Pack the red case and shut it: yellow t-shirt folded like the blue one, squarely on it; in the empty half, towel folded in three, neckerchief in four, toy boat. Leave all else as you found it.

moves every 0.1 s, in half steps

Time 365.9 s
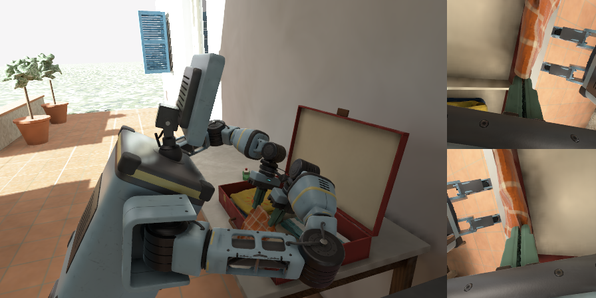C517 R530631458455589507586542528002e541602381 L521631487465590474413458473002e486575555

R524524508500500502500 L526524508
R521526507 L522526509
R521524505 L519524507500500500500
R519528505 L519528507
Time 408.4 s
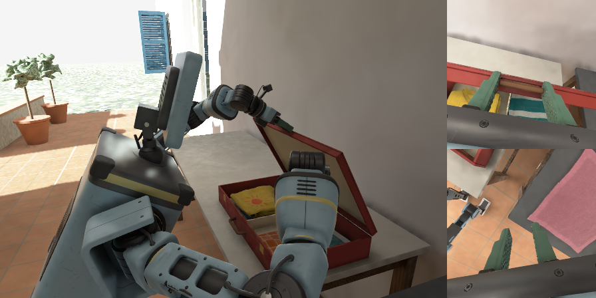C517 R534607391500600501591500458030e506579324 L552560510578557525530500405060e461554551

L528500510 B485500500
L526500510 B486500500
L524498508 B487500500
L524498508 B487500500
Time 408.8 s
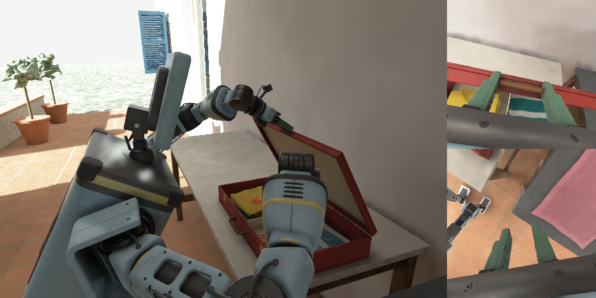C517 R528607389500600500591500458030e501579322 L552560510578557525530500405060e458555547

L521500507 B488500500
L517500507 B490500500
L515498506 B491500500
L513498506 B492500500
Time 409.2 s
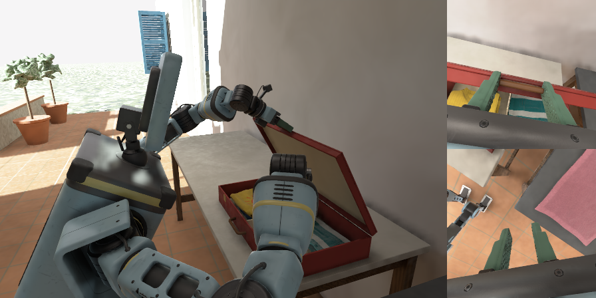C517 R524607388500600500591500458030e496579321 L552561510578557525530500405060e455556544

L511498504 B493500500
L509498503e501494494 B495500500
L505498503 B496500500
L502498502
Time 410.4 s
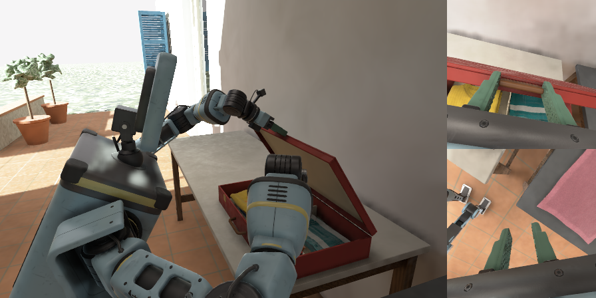C517 R521607387500600501591500458030e494579320 L546564508579556525530500405060e451557546

L462526488
L459530486e486504516
L459532486e486504516
L459534486e488508516
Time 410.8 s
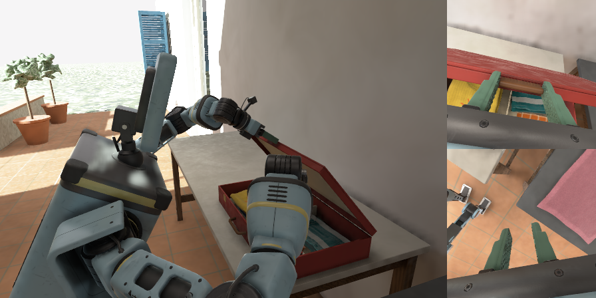C517 R521607387500600501591500458030e494580320 L537571505579556525530500405060e448558550

L461536486e490510516
L461538486e492510513
L463538486e494512513
L466538487498500502500e496512511
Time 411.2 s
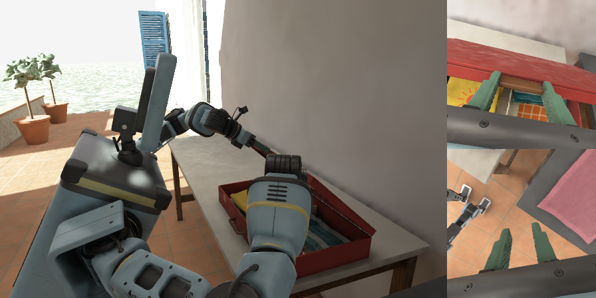C517 R521607387500600501591500458030e494579320 L529579503579556525530500405060e446561553

L470538489e495510509
L472536488e497512509
L476534490e499512506
L480530491e499506504
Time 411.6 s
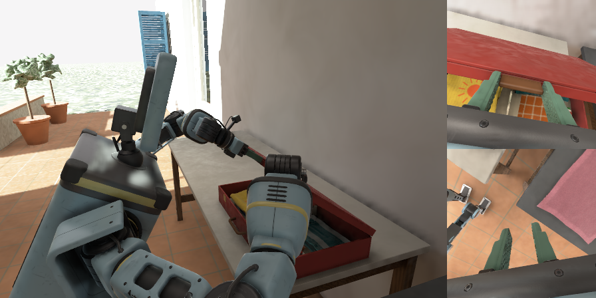C517 R521607387500600501591500458030e494579320 L523586501579557525530500405060e445563555

L482528491
L487524492
hold
L499504496
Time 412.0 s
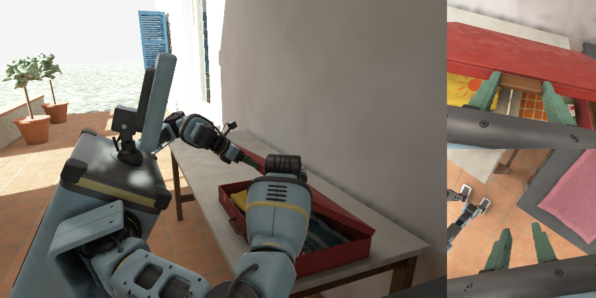C517 R521607387500600500591500458030e494579320 L520591500579557525530500405060e445564556

hold
hold
L497508496
L493516495
L489520496
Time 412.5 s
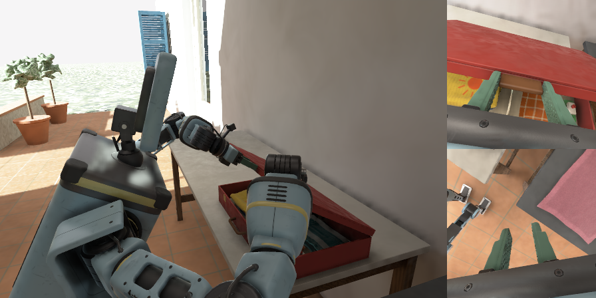C517 R521607387500600500591500458030e494579320 L518593500579557525530500405060e445565556

L489522496
L487528494
L487530494
L485532494
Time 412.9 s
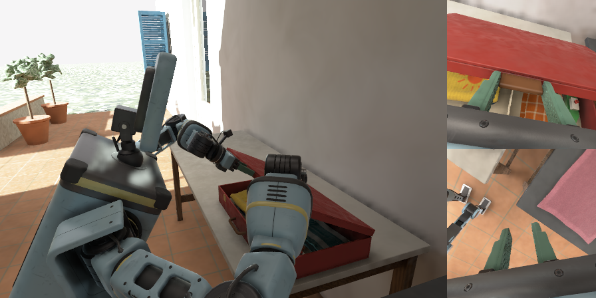C517 R521607387500600500591500458030e494579320 L515598499579557525530500405060e445567557

L485536494
L485538494e504516501
L485538494e504514501
L487540494e506514499
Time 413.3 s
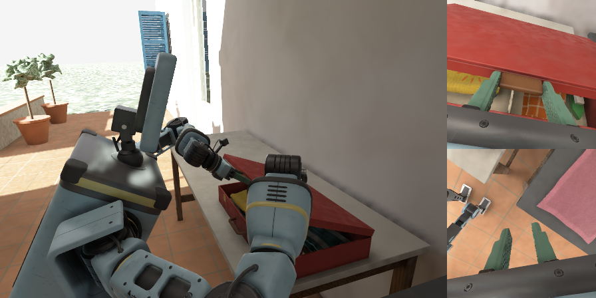C517 R521606387500600501591500458030e494579320 L512606497578557525530500405060e446570557

L487542494e506518501
L487544494e507522503
L489544494e508524501
L489542496e508526499
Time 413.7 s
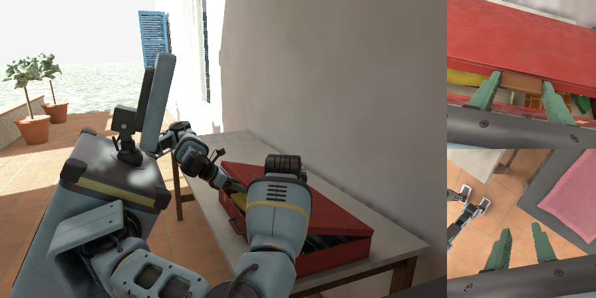C517 R521607387500600500591500458030e494579320 L508615496578557525530500405060e448575557

L491542495e508524499
L493540495e508520499
L493538497e506520497
L495536497e506524499
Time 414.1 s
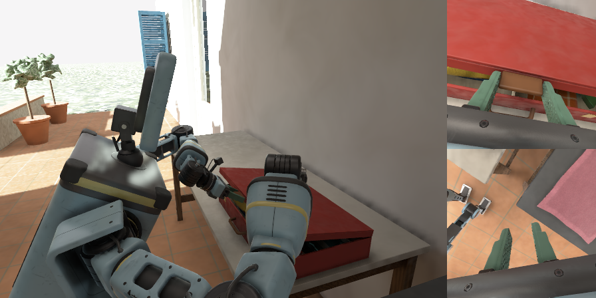C517 R521606387500600501591500458030e494579320 L506623496578557525530500405060e449579557

L495534497e504520501
L497532496e504518501
L498528498e502516502
L498528498e502520502
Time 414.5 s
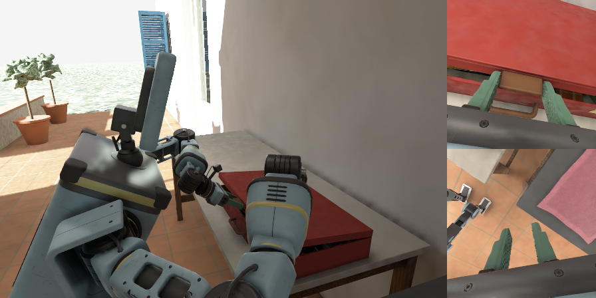C517 R521607387500600500591500458030e494579320 L505629496578557525530500405060e451584556

L500520498e502516500
L502512500e500506502
L502504500
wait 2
L502502500
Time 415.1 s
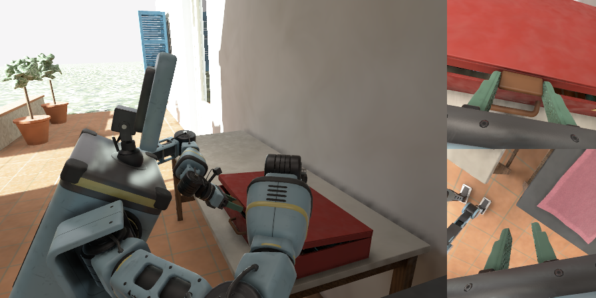C517 R521606387500600501591500458030e494579320 L505632495578557525530500405060e451585556

L502506500
L502508500
L502508500
L502510500
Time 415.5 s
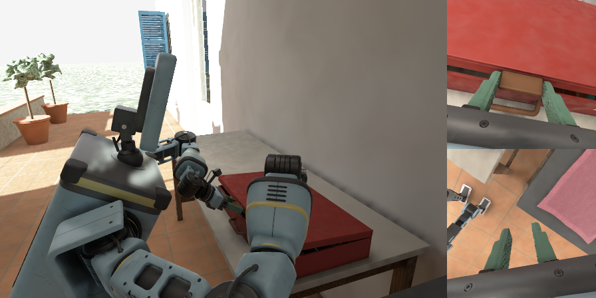C517 R521607387500600500591500458030e494579320 L505633495579557525530500405060e451586556

L502510500
L502510500
L502508500
L502510500
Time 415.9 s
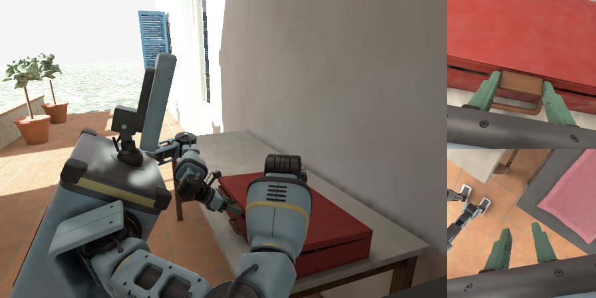C517 R521607387500600500591500458030e494579320 L504635495578557525530500405060e451588556

L502508500
L502510500
L502510500
L502510500e500498502
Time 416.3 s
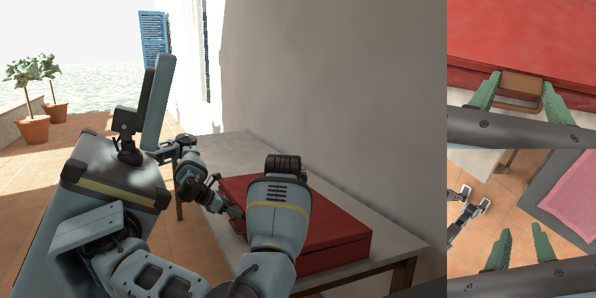C517 R521607387500600500591500458030e494579320 L504637495579557525530500405060e451589556

L502508500
L502508500
L502510500
L502510500
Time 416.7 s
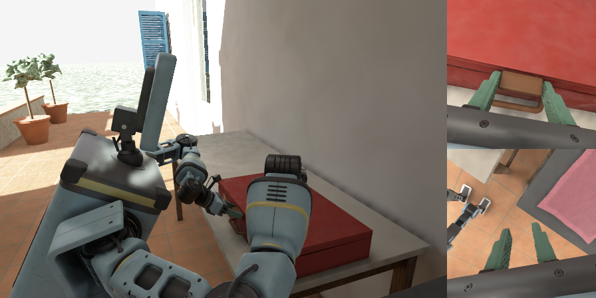C517 R521607387500600500591500458030e494579320 L504639495579556525530500405060e452590555

L502510500
L502510500
L500496500500500500500
hold
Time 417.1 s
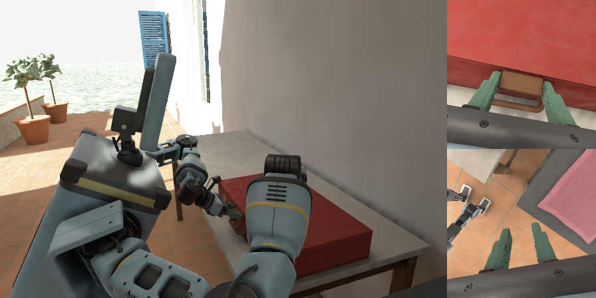C517 R521607387500600500591500458030e494579320 L504640495579557525530500405060e452591555

hold
hold
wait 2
L502500500498500500500
L502502500
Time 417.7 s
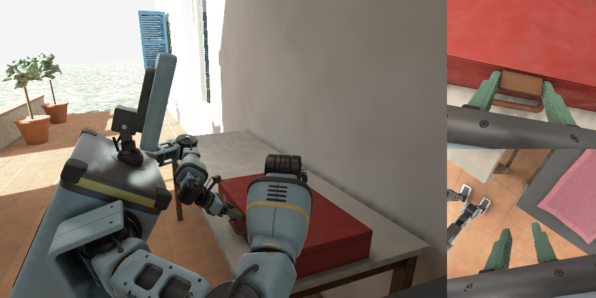C517 R521607387500600501591500458030e494579320 L504640495578557525530500405060e452590555

L502504500
hold
L502504500
L502506500
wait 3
L504508499498500500510
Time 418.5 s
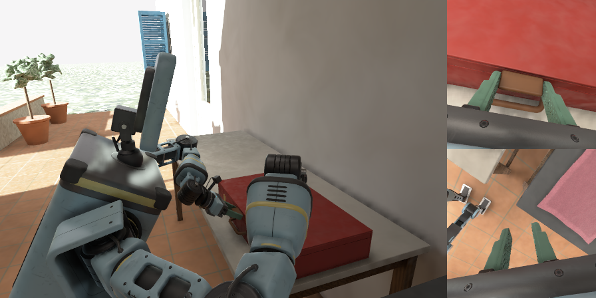C517 R521607387500600500591500458030e494579320 L504640495578557525530500405060e452591555

L504506499498500500518
hold
hold
hold
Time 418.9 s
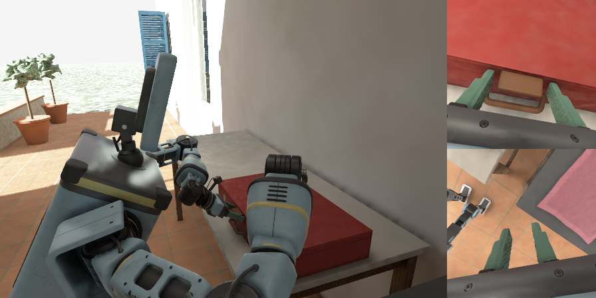C517 R521607387500600500591500458030e494579320 L505641495578557525530500405078e452591555

L498498500500500500504
L494492499
L488482498500500502500
L483470495499500506500
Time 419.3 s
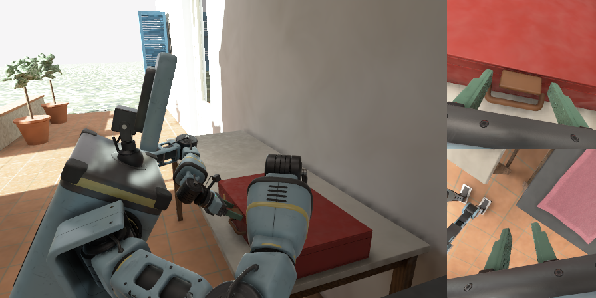C517 R521607387500600500591500458030e494579320 L503638495578558525530500405082e451590556

L481462495498500511500e496466503
L485464496496500513500
L491466497494500515503
L493464497493500519500
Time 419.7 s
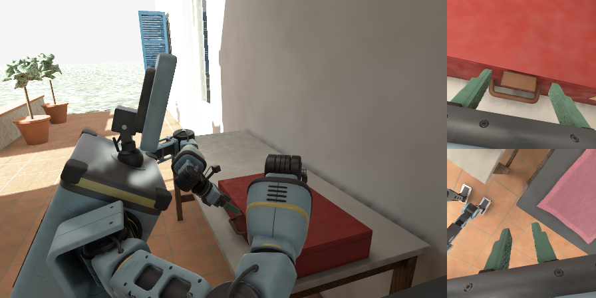C517 R521607387500600501591500458030e494580320 L500630494571566522530500405085e450584557

L491460497493500521500
L491456497494500523500
L489456498494500523500
L489454498494500523500e490462500
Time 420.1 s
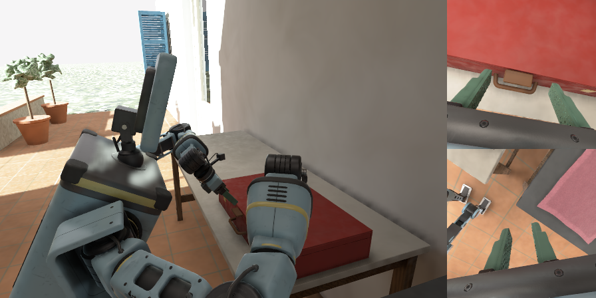C517 R521607387500600500591500458030e494580320 L498621493559578519530500405085e448577558

L489458496493500521500e490464502
L491462495493500519500
L491470497494500515500
L496482499497500509500
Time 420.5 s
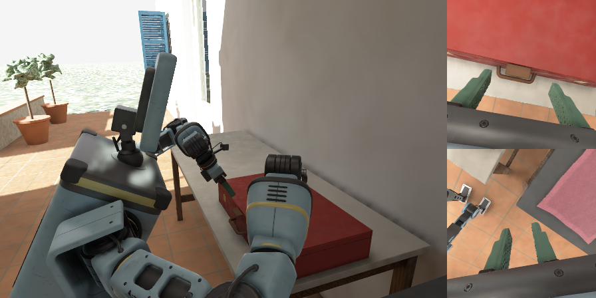C517 R521607387500600500591500458030e494579320 L496613492549586515530499405085e446571557

hold
hold
hold
hold
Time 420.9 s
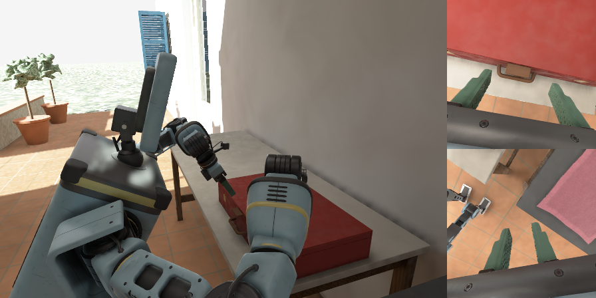C517 R521607387500600500591500458030e494579320 L496613492548586515530500405085e446571557

hold
hold
hold
hold
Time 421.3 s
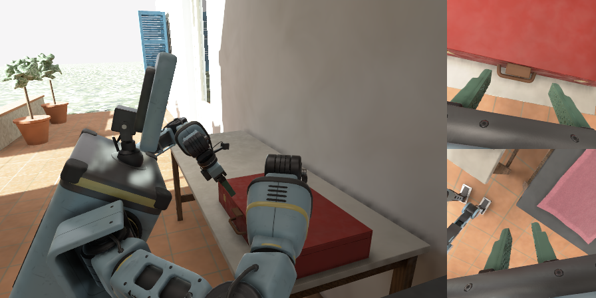C517 R521607387500600500591500458030e494579320 L496613492548586515530500405085e446571557

done
